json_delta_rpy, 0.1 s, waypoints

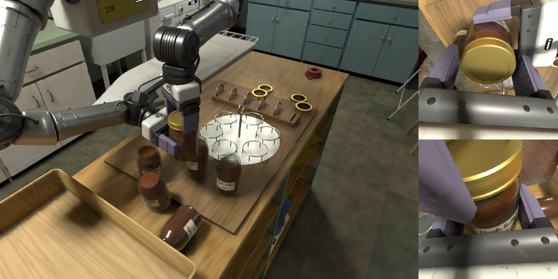R 463 -212 200, 99 -5 -15, -5 -100 0, 72. L 464 -213 269, 0 0 -100, -91 42 0, 76. Base. Camera 837 -653 658, -43 65 -62, 83 56 0

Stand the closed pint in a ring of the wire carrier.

{"right": {"position": {"x": 0.8, "y": -0.8, "z": 1.6}, "rotation": {"roll": -0.3, "pitch": -0.2, "yaw": 0.4}, "grip": 0.64}, "left": {"position": {"x": -0.3, "y": 0.1, "z": 0.3}, "rotation": {"roll": 0.1, "pitch": -0.1, "yaw": 51.5}}, "base": {"forward": 0.0, "left": 0.1, "turn_left": 0.0}}
